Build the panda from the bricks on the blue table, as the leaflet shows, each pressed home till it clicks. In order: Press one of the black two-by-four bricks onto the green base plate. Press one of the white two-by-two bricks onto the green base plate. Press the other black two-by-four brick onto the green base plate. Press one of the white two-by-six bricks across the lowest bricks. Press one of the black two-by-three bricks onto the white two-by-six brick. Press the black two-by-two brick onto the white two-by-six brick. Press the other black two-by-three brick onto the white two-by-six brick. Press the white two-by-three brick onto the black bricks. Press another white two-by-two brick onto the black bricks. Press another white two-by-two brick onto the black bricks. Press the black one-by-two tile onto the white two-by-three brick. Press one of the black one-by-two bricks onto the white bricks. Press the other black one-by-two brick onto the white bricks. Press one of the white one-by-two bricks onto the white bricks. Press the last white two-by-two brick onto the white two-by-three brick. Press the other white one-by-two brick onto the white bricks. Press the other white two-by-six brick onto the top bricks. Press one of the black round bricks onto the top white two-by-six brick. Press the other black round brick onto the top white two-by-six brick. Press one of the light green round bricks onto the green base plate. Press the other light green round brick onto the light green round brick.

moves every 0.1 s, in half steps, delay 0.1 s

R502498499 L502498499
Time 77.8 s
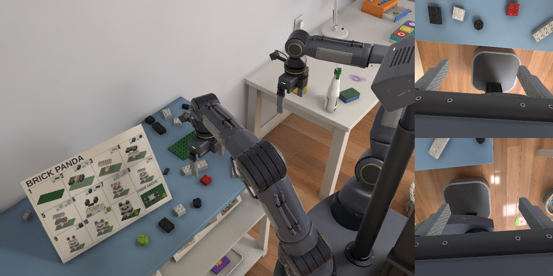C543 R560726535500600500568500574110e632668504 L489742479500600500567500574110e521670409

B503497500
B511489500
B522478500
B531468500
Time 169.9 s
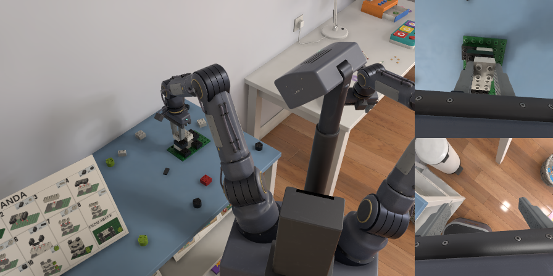C543 R618746547498592539600501503109e643672453 L458777551500600500428500569030e493675496

L500508500
L501502499
L504500496
L503498497
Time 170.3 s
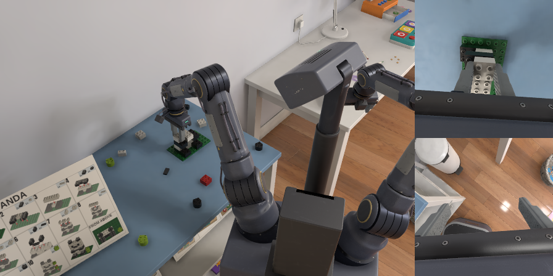C543 R618746547498592539600501503109e643672453 L458780551500600500428500569030e493676497

L499500499
L499508499
L499518499
hold
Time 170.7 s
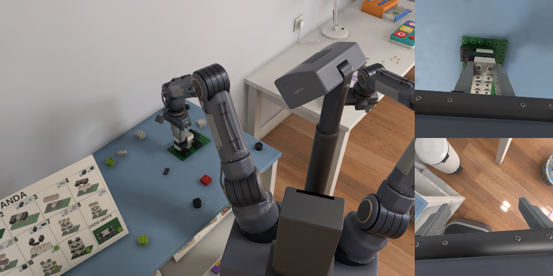C543 R618746547498592539600501503109e643672453 L459780551500600500428500569030e493676497

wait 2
L500512497
L500510497
L501504499
L501498499500500500510
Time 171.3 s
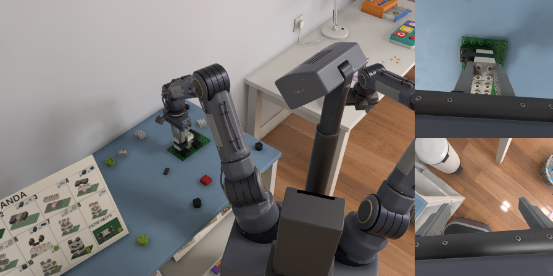C543 R618746547498592539600501503109e643672453 L459781551500600500428500569030e493676498

hold
hold
hold
L500494497
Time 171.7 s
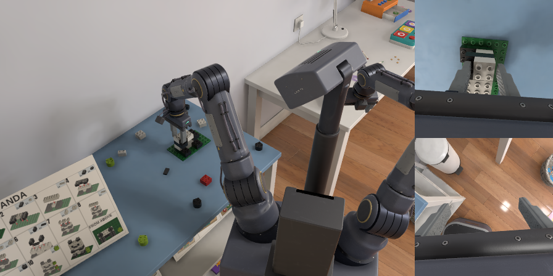C543 R618746547498592539600501503109e643672453 L459781552500600500428500569040e493676498

L500482497
L503470500
L509460514500504500500
L520458534500508500503
